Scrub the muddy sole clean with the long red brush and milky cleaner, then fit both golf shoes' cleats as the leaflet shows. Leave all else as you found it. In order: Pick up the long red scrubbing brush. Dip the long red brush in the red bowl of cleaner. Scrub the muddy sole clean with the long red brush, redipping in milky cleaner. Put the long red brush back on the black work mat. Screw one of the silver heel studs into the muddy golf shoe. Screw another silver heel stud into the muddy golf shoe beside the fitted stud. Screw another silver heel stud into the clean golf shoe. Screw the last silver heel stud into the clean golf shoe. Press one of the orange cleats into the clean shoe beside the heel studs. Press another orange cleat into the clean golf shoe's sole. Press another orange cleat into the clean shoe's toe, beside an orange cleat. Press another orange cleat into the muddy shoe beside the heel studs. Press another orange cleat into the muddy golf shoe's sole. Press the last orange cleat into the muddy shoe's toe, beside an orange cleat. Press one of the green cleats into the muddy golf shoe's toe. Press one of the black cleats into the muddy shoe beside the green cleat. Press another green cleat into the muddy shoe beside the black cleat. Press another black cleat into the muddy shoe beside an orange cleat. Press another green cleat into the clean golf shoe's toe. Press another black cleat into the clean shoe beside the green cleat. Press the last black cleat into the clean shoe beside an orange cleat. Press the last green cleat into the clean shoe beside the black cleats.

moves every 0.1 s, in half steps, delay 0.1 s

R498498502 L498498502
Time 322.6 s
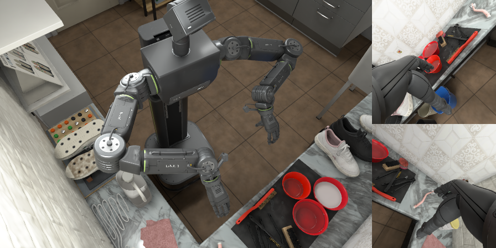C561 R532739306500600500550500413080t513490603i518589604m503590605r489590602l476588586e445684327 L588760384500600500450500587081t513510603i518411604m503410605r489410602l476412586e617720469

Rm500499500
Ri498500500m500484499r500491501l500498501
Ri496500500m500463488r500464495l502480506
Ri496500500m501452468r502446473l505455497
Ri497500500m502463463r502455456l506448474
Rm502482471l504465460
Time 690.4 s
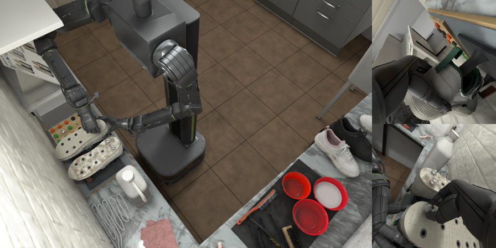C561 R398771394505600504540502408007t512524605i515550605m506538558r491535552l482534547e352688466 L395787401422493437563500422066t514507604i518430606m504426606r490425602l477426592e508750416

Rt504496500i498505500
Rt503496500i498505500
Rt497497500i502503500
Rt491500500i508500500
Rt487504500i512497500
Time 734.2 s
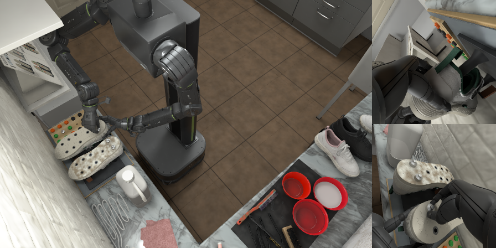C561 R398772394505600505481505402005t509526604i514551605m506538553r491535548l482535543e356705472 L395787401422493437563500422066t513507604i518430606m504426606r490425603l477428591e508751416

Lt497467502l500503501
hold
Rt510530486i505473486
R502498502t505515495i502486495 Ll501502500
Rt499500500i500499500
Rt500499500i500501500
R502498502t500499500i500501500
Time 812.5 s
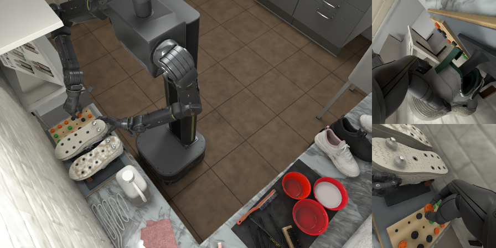C561 R369773416500600501466501406009t513523605i513552606m505538553r492535548l482534543e354701504 L394787401422493437563500422066t513507604i518431606m504427606r490426603l477429592e508750416

R539424430502472496500
R550460406502466494500t502513496r500501499l500501499
R558488390502462494500
R556502392502466496500
R549508408502470496500
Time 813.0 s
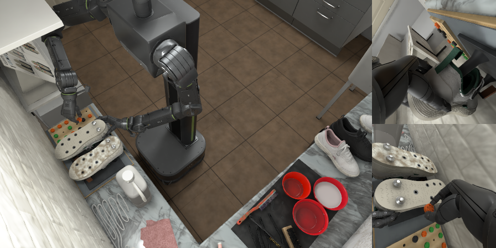C561 R379764398504600504489504401009t513523604i513552606m506538553r492535547l481535542e351698486 L394787401422493437563500422066t513507604i518431606m504427606r490426603l477429592e508750416

R536506435500480498500e507500426
R521502465
hold
hold
hold
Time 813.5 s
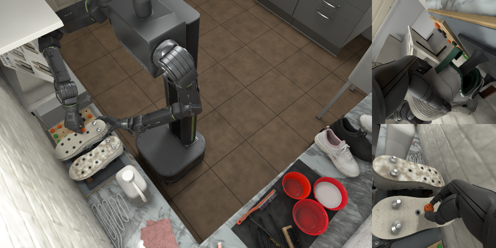C561 R383765389504600504498504400009t513523604i513551606m506538553r492535547l481535542e352697476 L395787401422493437563500422066t513507604i518431606m504427606r490426603l477429592e508750416

hold
hold
hold
R502500502
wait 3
R510516506
R516530509500498498500
R516538509
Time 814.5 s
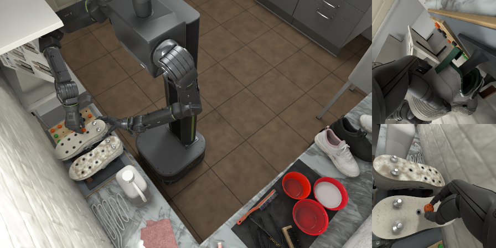C561 R384767390505600504498504400009t513523604i513551606m506538553r492535547l481535542e353699477 L395787401422493437563500422066t513507604i518431606m504427606r490426603l477429592e508750416

R510534508
R506526504
R504518502
hold
hold
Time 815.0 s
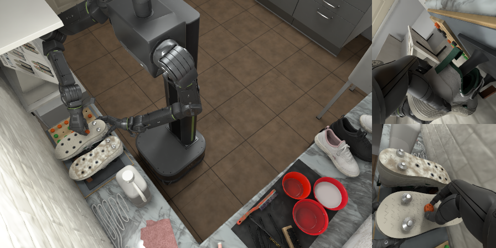C561 R385772391505600504499504400009t513523604i513551606m506538553r492535547l481535542e354702477 L395787401422493437563500422066t514507604i518431606m504427606r490426603l477429592e508750416

hold
R502498500t501511498i501490497r500501500 Lt496467502l501503500
Rt500504499i500497499r500501500
Rt500499500i500501500r500499500
Rt500499500i500501500r500499500
Rt500498500i500502500
R502496502t500498500i500502500
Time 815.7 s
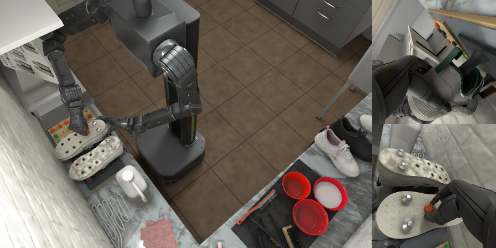C561 R385772391505600504499504400012t513521605i513553606m506538553r492535547l481535542e354702477 L395787401422493437563500422066t513507604i518431606m504427606r490426603l478430592e508750416

R500482500t500494500i500507500m500500501r500500501l500500501
R500468504i500508500m500501503r500499503l501498502
R501468522t500497500i500506499m500500505r500499506l500499503
R502480542t500501500m500500505l501498505
R504498542m500500504
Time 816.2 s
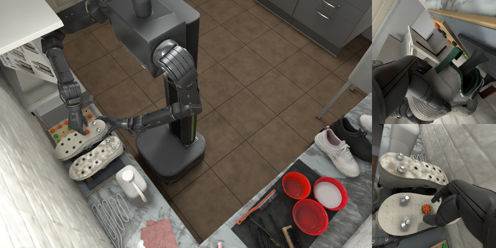C561 R385768393505600504499504400020t513516605i513561605m506538557r492534552l482534545e353700480 L395787401422493437563500422066t513507604i518431606m504427606r490426603l478430592e508750416

R503510526m500499504r500500502l500500503
R504518510i500499500r500500502l500500501
R502522504m500499503l500500501
R504522504r500500502l500500501
R504524506i499501501l500500501e502508498
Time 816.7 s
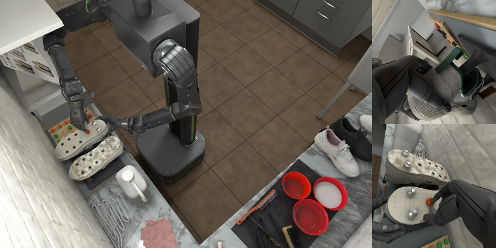C561 R385770396505600503499503400018t513518605i513560605m506537562r492534555l482533549e353701483 L395787401422493437563500422066t513507604i518431606m504427606r490426603l478429592e507750416

R502524508l500500501e502506498 Ll499504501
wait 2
Ri500502501
hold
Ri500503502
R500508504
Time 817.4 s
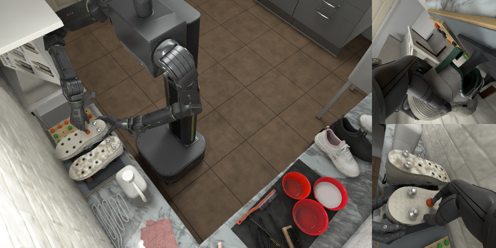C561 R385770397505600501499501400018t513518605i513560605m506537562r492534556l482533550e353701483 L395787401422493438563500422066t514507604i518431606m504427606r490426603l478430592e507750416

R496486502
R472472507504510502500
R437462518502524504500i499502500
R407464534500536506500i500499499 Ll501503500
R390476544498542506500
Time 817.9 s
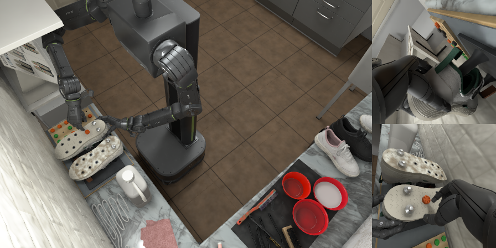C561 R379766398504600503491503400019t513518605i512563606m506537562r492534556l482533550e352698488 L394786401422493437563500422066t513508604i518431606m504427606r490426603l477430592e508750416

R390502544498542506500i500498499e500488556
R401536538498538506500e504502540
R423574529498528504500e511526520
R447604520498520504500e516548501
R463624515500514502500
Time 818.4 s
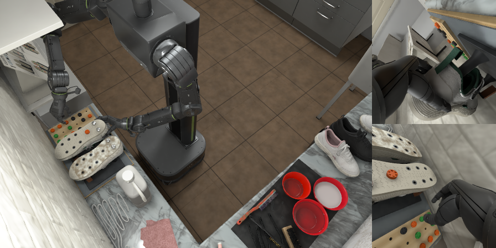C561 R358772406502600500465501406018t513518605i513560605m506537562r492534556l482533550e353700496 L394787401422493437563500422066t513508604i518431606m504427606r490426603l478430592e508750416

R472634511500512502500
R476626511500510504500
R482606509498508504500
R490574506498506502500
R498542502
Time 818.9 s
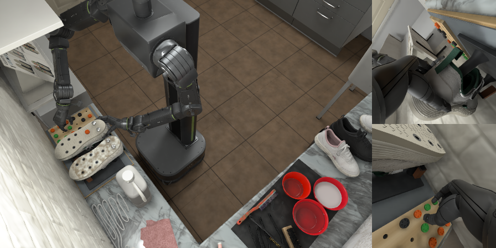C561 R351797409501600500457501409018t513518605i513560605m506537562r492534556l482533550e358713493 L394787401422493437563500422066t513508604i518431606m504427606r490426603l478430592e508751416

hold
hold
R502500500500500502500
R502498500
hold
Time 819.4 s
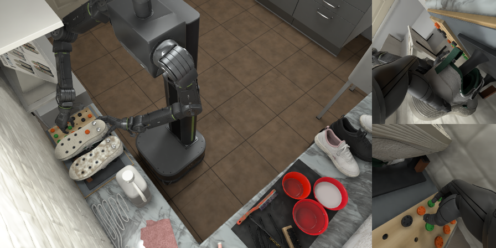C561 R351801409500600500456500410018t513518605i513560605m506537562r492534556l482533550e359714492 L394787401422493437563500422066t513508604i518431606m504427606r490426603l478430592e508751416

R504500500
R506516498
R508532496
R508540496
R504538498
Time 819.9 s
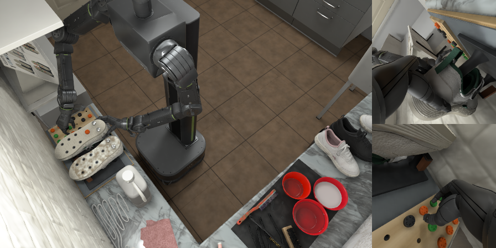C561 R351805408500600500457500410018t513518605i513560605m506537562r492534556l482533550e361717490 L394787401422493437563500422066t513508604i518431606m504427606r490426603l478430592e508751416

R504528498
R500520500
R502510500
hold
hold
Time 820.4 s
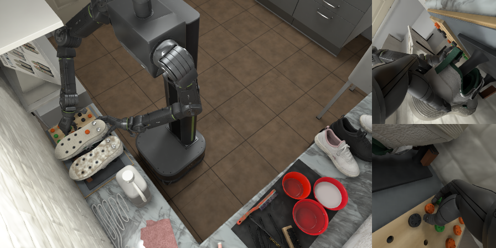C561 R352809408500600500457500410018t513518605i513560605m506537562r492534556l482533550e362720489 L394787401422493437563500422066t513508604i518431606m504427606r490426603l478430592e508751416

hold
Rt500505500i500495500
hold
Rt500505500
Rt499505500i500495500
Rt499505500i500495500
Rt500505500 Lt497467502r501505500l499504501
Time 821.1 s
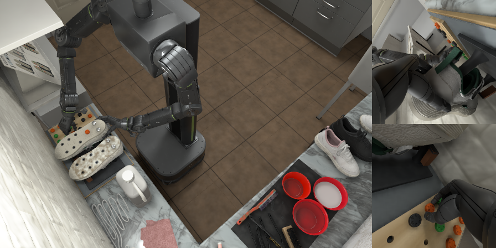C561 R352809408500600500457500410010t513523605i513555605m506537562r492534556l482533550e362720489 L394787401422493437563500422066t513508604i518431606m504427606r490426603l478430592e508751416

R502500500t500504499
Rt501508497i501493497m500500498r500500498l501500499
Rt501512496i502488496m500500497l501500498 Ll500503500
Rt501512496r500500497
R502492500t501512497m500500497l500500498
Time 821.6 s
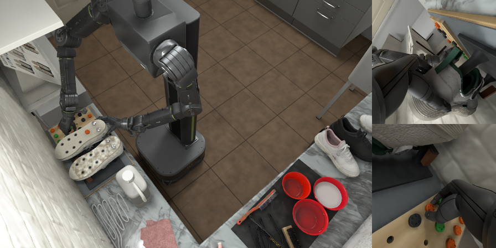C561 R352809408500600500457500410008t513525604i513554605m506537560r492534554l482533548e362720489 L394787401422493437563500422066t513508604i518431606m504427606r490426603l477430592e508751416

R502480500m500500497r500500498l500500498e490484502
R502452498i502488496r500500498e480470509
R506420494500498500500m500500497r500500498l501500498e471452515
R508392488502496498500e463436517
R509372484502494498500m500500498r500500498l500501498e461426515 Ll501504501
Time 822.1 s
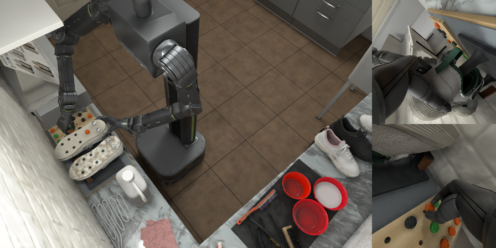C561 R352801407500600500457500410008t513525604i513553605m506537556r492534551l483533546e358713491 L394787401422493437563500422066t513508604i518431606m504427606r490426603l477430592e508751416

R509362482502494498500m500500498r500500498e462420511
R511358482502492498500
R517362471502492498500m500500498r499501498l500501499 Ll500503500
R526374453502490496500
R539404428502488496500
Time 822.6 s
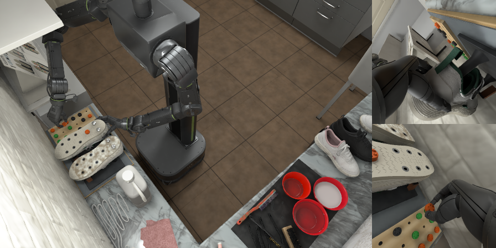C561 R354772403501600501461501408008t513525605i513553605m506537554r492534548l482534544e352698492 L394787401422493437563500422066t513508604i518431606m504427606r490426603l477430592e508751416

R552446402504486496500
R562484384504484496500e509504380
R567506373504484496500m500501499r500501499l500500499e521512369
R564512382502486498500e529514377
R556512400500488498500e532514397
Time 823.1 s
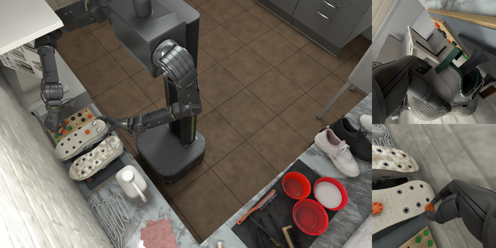C561 R365765381504600504471505404008t513525605i513553605m506538553r491535547l482535543e354698470 L394787401422493437563500422066t513508604i518431606m504427606r490426603l477430592e508750416

R539508430e525510429
R523504463
hold
hold
hold
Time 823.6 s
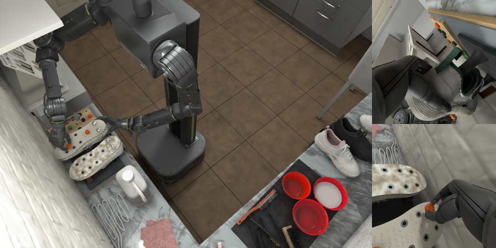C561 R371766370505600504475505403008t513525605i513553605m506538552r491535547l482535543e357699461 L395787401422493438563500422066t513508604i518431606m504427606r490426603l477430592e508751416

hold
R508516508502500500500
R515532515
R515540515
R510536512
